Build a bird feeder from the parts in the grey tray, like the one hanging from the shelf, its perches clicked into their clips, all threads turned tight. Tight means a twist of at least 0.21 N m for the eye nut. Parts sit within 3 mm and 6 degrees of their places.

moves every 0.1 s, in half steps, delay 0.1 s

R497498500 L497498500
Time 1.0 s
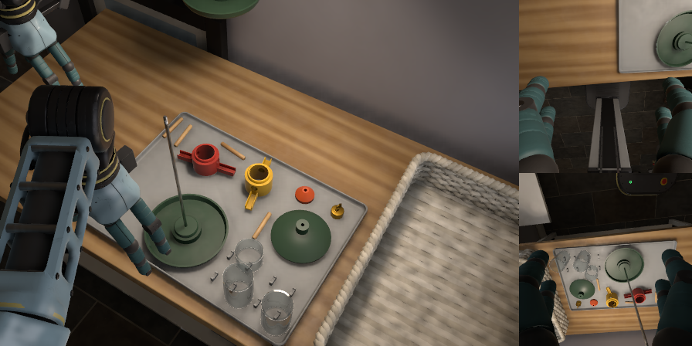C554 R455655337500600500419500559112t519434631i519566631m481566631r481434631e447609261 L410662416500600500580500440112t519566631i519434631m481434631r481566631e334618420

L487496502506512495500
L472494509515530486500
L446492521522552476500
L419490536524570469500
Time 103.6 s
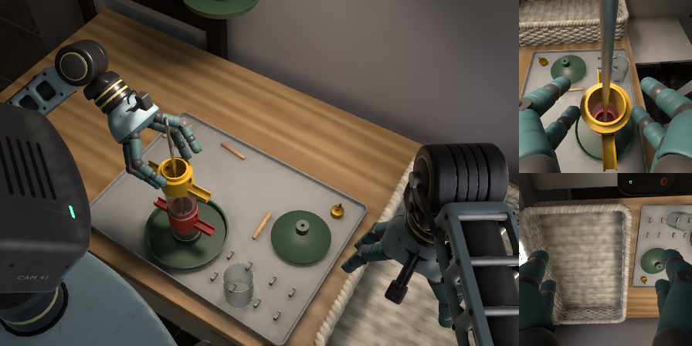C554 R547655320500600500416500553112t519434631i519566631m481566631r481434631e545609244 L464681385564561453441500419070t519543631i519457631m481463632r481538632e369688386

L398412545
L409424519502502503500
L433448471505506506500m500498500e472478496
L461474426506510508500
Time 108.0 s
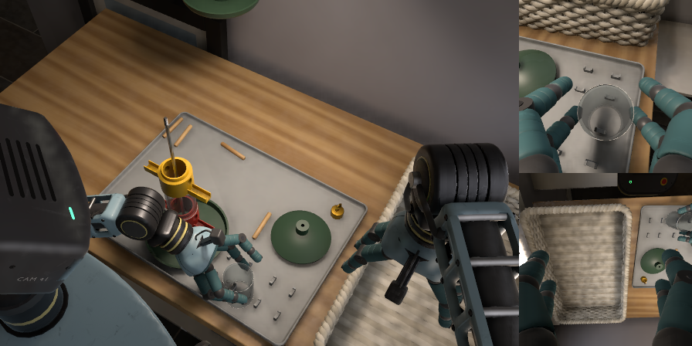C554 R547655319500600500416500554112t519434631i519566631m481566631r481434631e544609244 L495721350575562476470500405067t519542631i519459631m481467632r481534632e380706370

L504382505500498500500
L510358510
L517344515500494500500
L520340523500492500500
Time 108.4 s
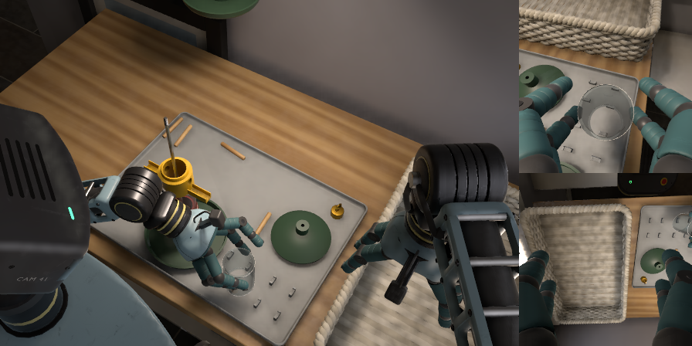C554 R547655319500600500416500554112t519434631i519566631m481566631r481434631e544609244 L496705351575562477471500404067t519542631i519459631m481467632r481534632e387705374

L513340530500492500500
L502342536500494500500
L486344541
L471348545500502497500
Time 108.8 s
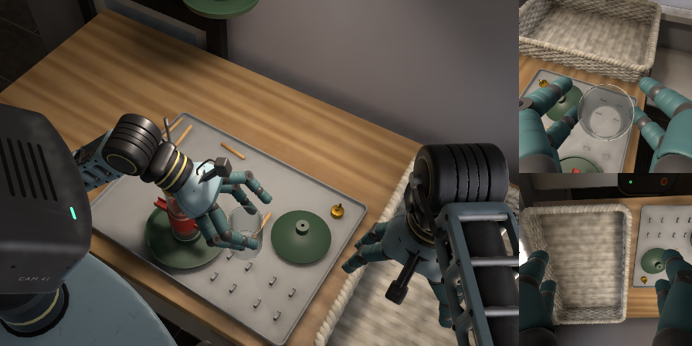C554 R547655319500600500416500554112t519434631i519566631m481566631r481434631e544609244 L499677356576562480475500403067t519542631i519459631m481467632r481534632e406698384

L455352550500508497500e533408560
L440358553499512498500e499394568
L427364556500514500500e465386572
L419370559500514500500e446384564
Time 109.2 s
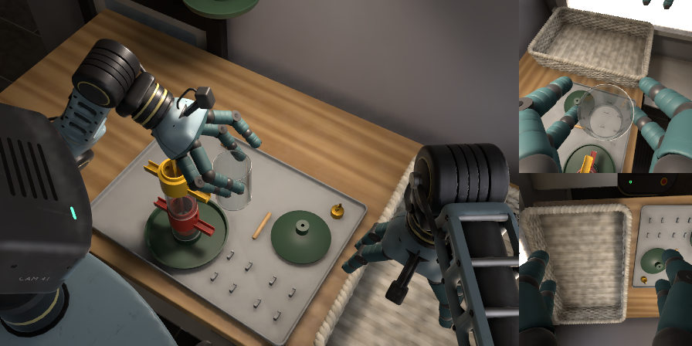C554 R547655319500600500416500553112t519434631i519566631m481566631r481434631e544609243 L493652365575562478472500404067t519542631i519459631m481467632r481534632e414682394

L413378561500516500500e435394550
L410388561499514498500e427406536
L416416559499510498500e417428523
L428452555e423460511
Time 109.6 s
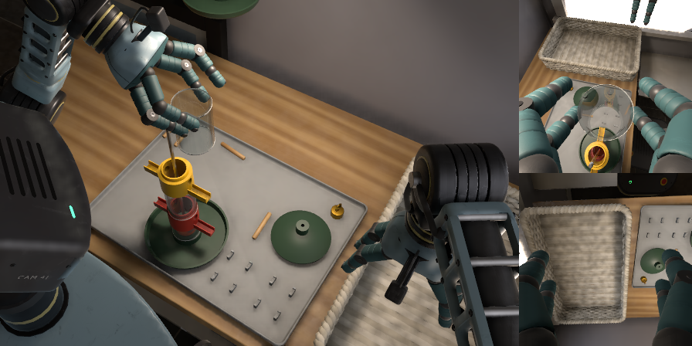C554 R547655319500600500416500554112t519434631i519566631m481566631r481434631e545609243 L478631375573562471463500407067t519542631i519459631m481467632r481534632e404663403

L448498544e437500500
L467542530e446536491
L484590515
L492624506
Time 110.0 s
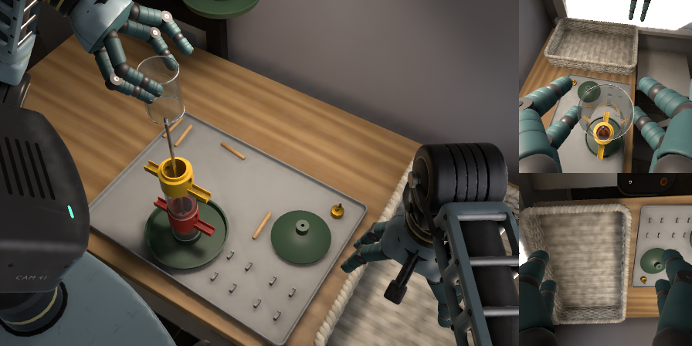C554 R547655320500600500416500553112t519434631i519566631m481566631r481434631e545609243 L468628382573561469461500408067t519542631i519459631m481467632r481534632e392660404

L496642501
L497644500
L498622497
L498594497
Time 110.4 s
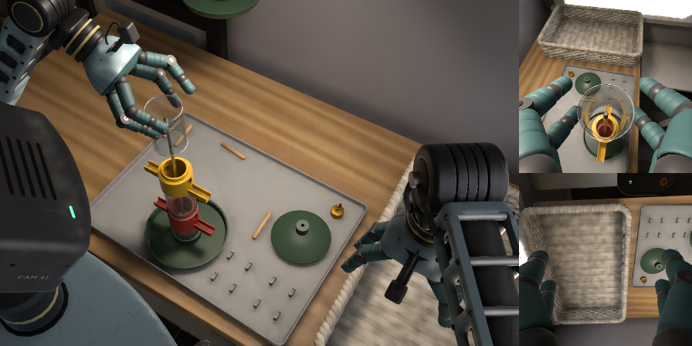C554 R547655320500600500416500553112t519434631i519566631m481566631r481434631e544609243 L468650383573561469461500408067t519542631i519459631m481467632r481534632e380676397

L498554497
hold
hold
hold
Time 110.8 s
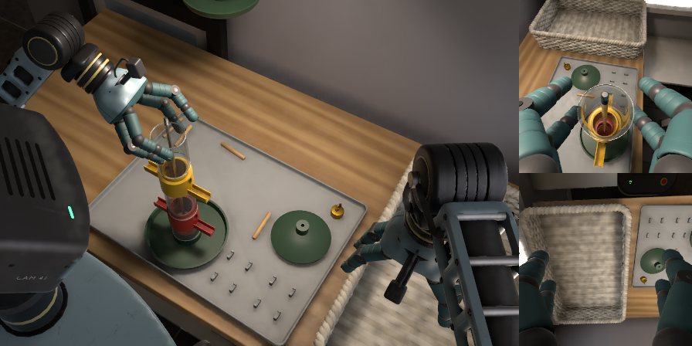C554 R547655320500600500416500553112t519434631i519566631m481566631r481434631e544609244 L468662383573561469461500408067t519542631i519459631m481467632r481534632e374683392

hold
L497500500
L497504500
L498508501
L498510501
